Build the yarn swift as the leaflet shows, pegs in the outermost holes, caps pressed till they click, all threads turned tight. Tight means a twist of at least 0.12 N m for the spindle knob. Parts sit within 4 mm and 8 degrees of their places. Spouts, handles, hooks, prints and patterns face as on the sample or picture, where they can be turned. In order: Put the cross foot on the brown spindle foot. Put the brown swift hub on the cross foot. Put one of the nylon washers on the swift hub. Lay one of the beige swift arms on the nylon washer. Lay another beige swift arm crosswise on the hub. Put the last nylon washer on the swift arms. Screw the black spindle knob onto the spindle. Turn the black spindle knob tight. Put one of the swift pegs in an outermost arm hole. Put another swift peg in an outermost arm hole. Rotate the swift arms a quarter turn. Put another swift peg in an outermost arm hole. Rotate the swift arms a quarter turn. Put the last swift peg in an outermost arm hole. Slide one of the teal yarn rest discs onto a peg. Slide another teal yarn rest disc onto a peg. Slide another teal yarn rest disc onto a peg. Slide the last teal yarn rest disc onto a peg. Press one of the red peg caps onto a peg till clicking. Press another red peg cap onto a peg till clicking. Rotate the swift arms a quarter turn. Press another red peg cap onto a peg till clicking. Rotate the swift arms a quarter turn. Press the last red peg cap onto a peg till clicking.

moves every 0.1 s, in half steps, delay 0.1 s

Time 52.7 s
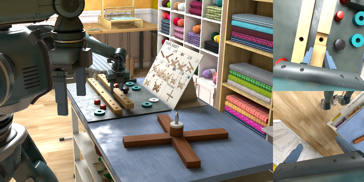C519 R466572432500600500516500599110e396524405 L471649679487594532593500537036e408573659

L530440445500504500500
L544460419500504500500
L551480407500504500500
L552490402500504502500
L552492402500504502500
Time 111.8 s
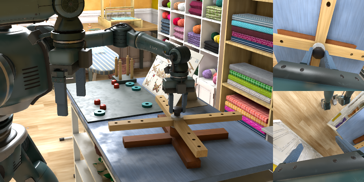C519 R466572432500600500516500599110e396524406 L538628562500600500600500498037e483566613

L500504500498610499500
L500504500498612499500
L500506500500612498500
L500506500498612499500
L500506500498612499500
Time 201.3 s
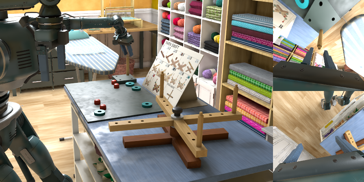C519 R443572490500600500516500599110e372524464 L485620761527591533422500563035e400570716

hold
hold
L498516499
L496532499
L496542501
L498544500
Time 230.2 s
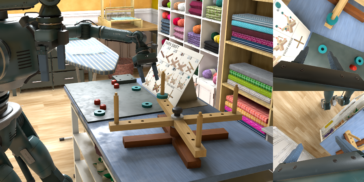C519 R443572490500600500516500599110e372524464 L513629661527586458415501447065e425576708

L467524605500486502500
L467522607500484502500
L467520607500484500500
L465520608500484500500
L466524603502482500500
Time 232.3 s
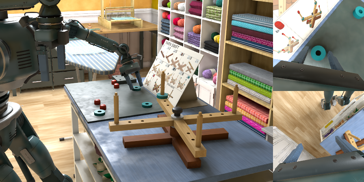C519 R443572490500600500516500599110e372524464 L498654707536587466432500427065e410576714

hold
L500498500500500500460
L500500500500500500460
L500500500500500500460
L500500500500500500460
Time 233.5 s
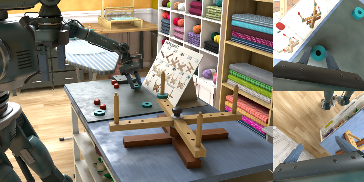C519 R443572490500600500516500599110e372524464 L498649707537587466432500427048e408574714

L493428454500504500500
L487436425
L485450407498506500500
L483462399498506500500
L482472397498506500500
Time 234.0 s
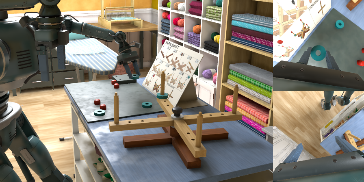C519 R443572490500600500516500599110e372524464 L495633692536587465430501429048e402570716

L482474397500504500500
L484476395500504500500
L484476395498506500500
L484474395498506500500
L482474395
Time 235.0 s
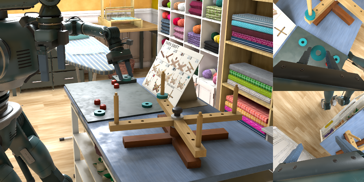C519 R443572490500600500516500599110e372523464 L487619637533587463424501435048e417573711

L484470397500506500500
L484470395500506500500
L484470397
L485470399498506500500e578490433
L485468399500506500500e576482425
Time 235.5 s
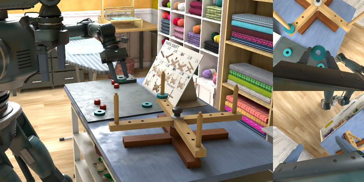C519 R443572490500600500516500599110e372523464 L483611609531587461421500438048e438574699

L485468399500506500500
L484466397500506500500
L485468399500508500500
L485470399498508500500
L485476401498508499500
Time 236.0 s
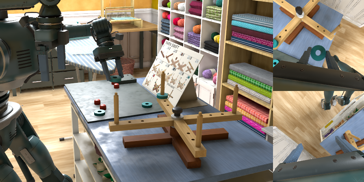C519 R443572490500600500516500599110e372523464 L478601579528587459417500444048e459568672

L485484407500508498500e531480412
L489500433500506500500
L494514458498504500500
L498514482
hold
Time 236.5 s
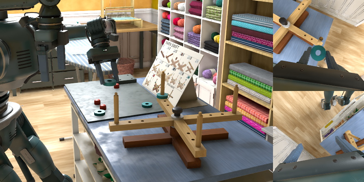C519 R443572490500600500516500599110e372523464 L476600560526587457414500448048e464567657

hold
hold
L508502490502500500500
L515502476
L523502459
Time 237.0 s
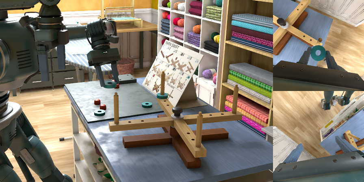C519 R443572490500600500516500599110e372523464 L477601558526587458414500448048e465567654

L529500451500500498500
L526500456
L519502468
L510510483
L503520495
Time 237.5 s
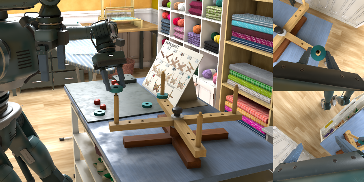C519 R443572490500600500516500599110e372523464 L482601548526587458414501448048e466567646

L500522500
L500522502
L500522502
L500524500
L500524500
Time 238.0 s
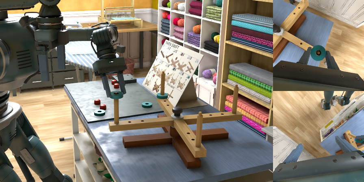C519 R443572490500600500516500599110e372523464 L483608548527586457414501448048e466571646

L498524500
hold
L500504500
hold
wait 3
L500516500
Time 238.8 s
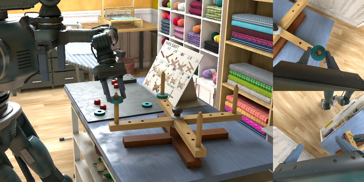C519 R443572490500600500516500599110e372523464 L483611548527586457414501448048e466572646

L500534500
L500556500
L502570501
L502570501
L502560500
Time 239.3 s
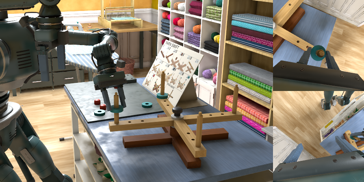C519 R443572490500600500516500599110e372523464 L483624548526587457414501449048e465580646

L500544500
L500532500
L500516502
hold
hold
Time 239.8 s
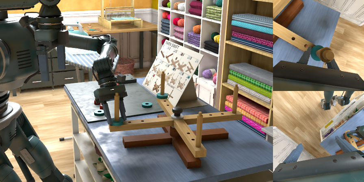C519 R443572490500600500516500599110e372523464 L483633548527586457414501449048e465584647

hold
L502498500
L500496502
L499498519e500490516
L498500542
L497500569
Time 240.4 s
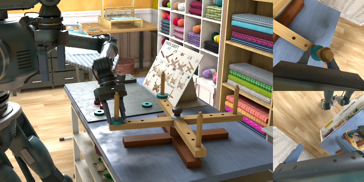C519 R443572490500600500516500599110e372524464 L482632552526586457414501449048e465583651

L501500593
L509500603
L518500605
L530500602
L539500599e458486581
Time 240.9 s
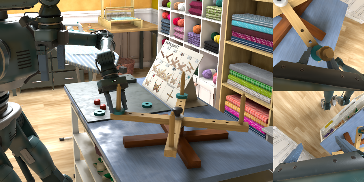C519 R443572490500600500516500599110e372524464 L483632575526587457414500449048e459582670

L549500597e458486570
L558500593e460486562
L567500586
L575500578
L582498570
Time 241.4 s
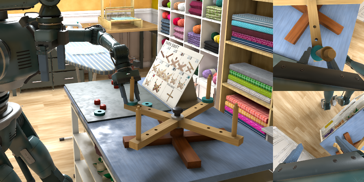C519 R443572490500600500516500599110e372524464 L499632602526587458414500449047e447579690

L585498561
L584500549
L580500538499500496500
L566500527
L556500519
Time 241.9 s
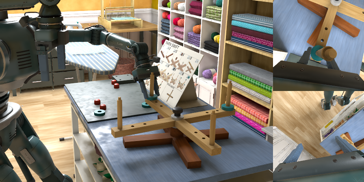C519 R443572490500600500516500599110e372524464 L519632615527587457414501449047e449580688

L549500515
L540500513500500500515
L524500506
hold
hold
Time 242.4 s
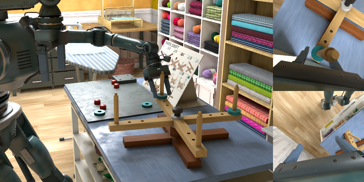C519 R443572490500600500516500599110e372524464 L528632617526587457414501449062e452580684

hold
hold
L496486507
L490470517
L484452529
L476450537
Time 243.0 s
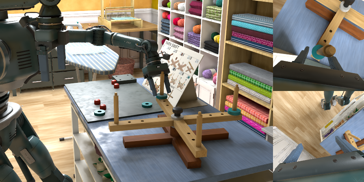C519 R443572490500600500516500599110e372524464 L527629619527586457414501449062e450579685

L469484551499498502500
L462530563499496502500
L460552572e447508550
L460554572500498500500e446506547
L461556567500498500500e450504539
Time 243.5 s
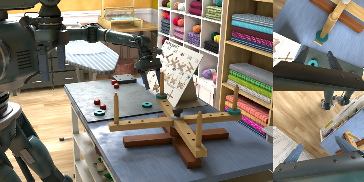C519 R443572490500600500516500599110e372523464 L517631636527586457415500447062e437578699

L467554558500496502500
L480548536
L491540515
L499524504
L500508500
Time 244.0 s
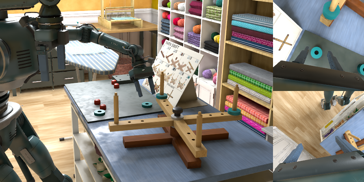C519 R443572490500600500516500599110e372523464 L511643646527587458416500445062e431580703

hold
hold
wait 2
L502512500
L502526500
L502536501
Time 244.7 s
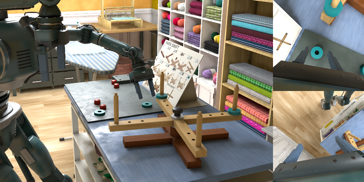C519 R443572490500600500516500599110e372523464 L511645646527587458416500445062e432581703

L502538501
L500536500
L500530500
L500518502
hold
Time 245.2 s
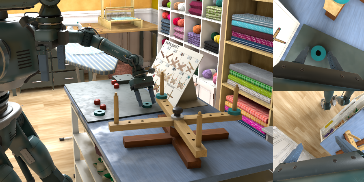C519 R443572490500600500516500599110e372523464 L512654646527587458416500445062e433584701

hold
L500500500500500500460
L500500500500500500460
L500500500500500500460
L500500500500500500460
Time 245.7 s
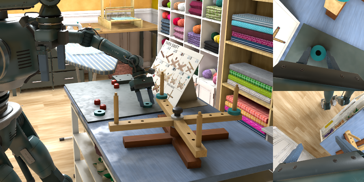C519 R443572490500600500516500599110e372523464 L512654646527587458416500445049e433584701

L500496500500500500490
L500478500500500500490
L500458498500500498490
L498434492
L491420482
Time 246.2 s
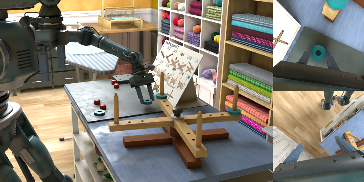C519 R443572490500600500516500599110e372523464 L511648646528586458416500445048e432583702

L483418455
L470430431500502502500
L464444412
L459454403e527484483
L458460399
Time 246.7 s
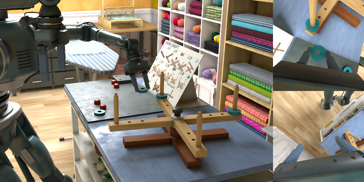C519 R443572490500600500516500599110e372524464 L504629627527587458416500446048e435577701

L458458399500502500500
L459458401
L461456401
L461456401
L461454403
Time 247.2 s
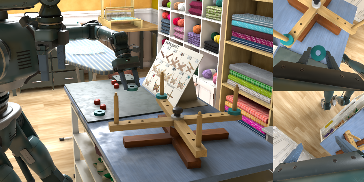C519 R443572490500600500516500599110e372524464 L494618602527587458416501446048e444575694

L462454404500502500500
L462452404e549472426
L461450403e547466422
L462450406499502502500e541464416
L462452406
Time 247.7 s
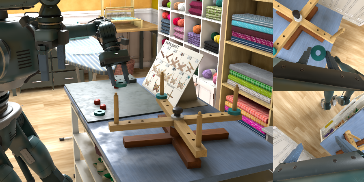C519 R443572490500600500516500599110e372523464 L484605576527587458415501447048e457568675

L466460412500502500500
L475484434
L485506458500502500500
L494512483498502500500
L497506495
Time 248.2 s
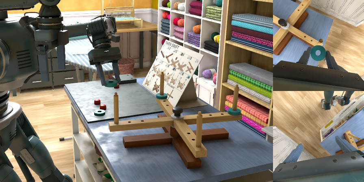C519 R443572490500600500516500599110e372523464 L477600559526587457414500449048e464563656

hold
L500500500
L502500500
L506500490
L511502479
L518502465501500498500
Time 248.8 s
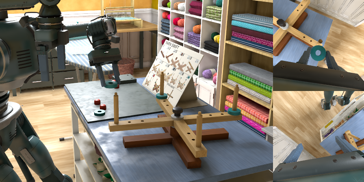C519 R443572490500600500516500599110e372523464 L477601557526586457414500449048e465564654

L524502455
L521502460
L514504472
L509512485
L503520495
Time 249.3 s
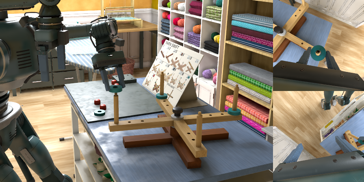C519 R443572490500600500516500599110e372523464 L482601548526587458414501449048e466564646

L500522500
L500522502
L500524502
L500526500
L500526500
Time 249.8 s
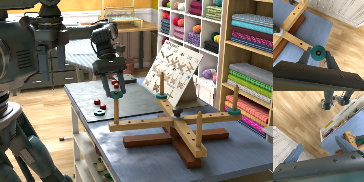C519 R443572490500600500516500599110e372523464 L483608548527586457414501449048e466567646

L498524500
L500514500
hold
hold
hold
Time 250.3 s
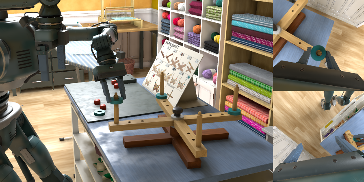C519 R443572490500600500516500599110e372523464 L483612548527586457414501449048e466569646

L500514500
L500532500
L500556502
L502570501e499532502
L502570501e499528502
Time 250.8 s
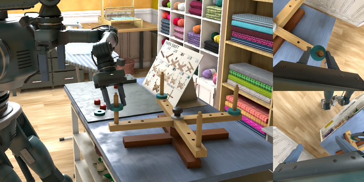C519 R443572490500600500516500599110e372523464 L483620548526587457414501449048e466573646

L502558500
L502544500
L500532500
L500516502
hold
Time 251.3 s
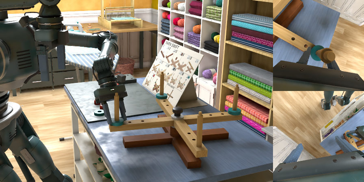C519 R443572490500600500516500599110e372524464 L483633548526586457414501449048e466579646

hold
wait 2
L500498502
L499498519
L496498542
L497500571
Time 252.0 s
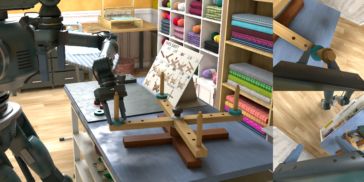C519 R443572490500600500516500599110e372524464 L483633550526586457414501449048e465579648

L500500591
L509502603
L518500605e466488595
L530500602
L539500599
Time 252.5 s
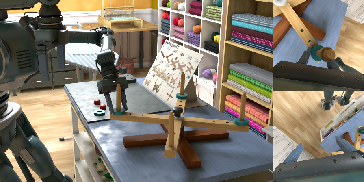C519 R443572490500600500516500599110e372523464 L484633578526587457414500449048e457578675

L549500595
L558500591
L567500584
L575500578499498496500
L583500570e486492518
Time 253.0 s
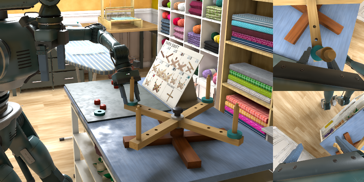C519 R443572490500600500516500599110e372523464 L499633602526587458414501449048e447577690

L588500563
L585498551
L578500538
L566500527
L558500518
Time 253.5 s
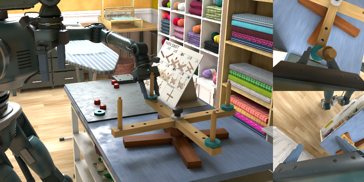C519 R443572490500600500516500599110e372523464 L519633615526586457414501449048e449577688

L549500515
L540500513500500500514
L525500508
L509500502
hold
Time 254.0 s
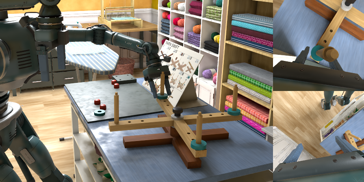C519 R443572490500600500516500599110e372523464 L528633618526587457414501449062e452578684

hold
hold
L496484507
L490466517
L480450526500502500500
L465446532500506500500
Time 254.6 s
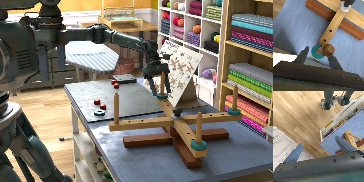C519 R443572490500600500516500599110e372523464 L526628620526586457414501449062e450575687

L440466532500512500500
L416496527500516502500
L403524518501520504500
L401538506500522502500
L398542497500522502500e453502536
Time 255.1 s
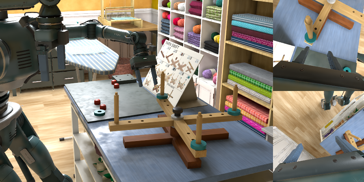C519 R443572490500600500516500599110e372523464 L509624626521587455409501459062e439574698

L397536491500520502500
L396530487500522502500
L395528485500522500500
L395522485498524500500
L395520485498524500500
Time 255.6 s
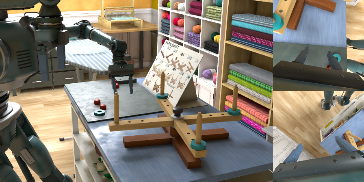C519 R443572490500600500516500599110e372523464 L479634623511587452402501480062e425575708

L400524486499524502500
L413530489499524502500
L442534492498518500500
L470534495500510500500
L489522499
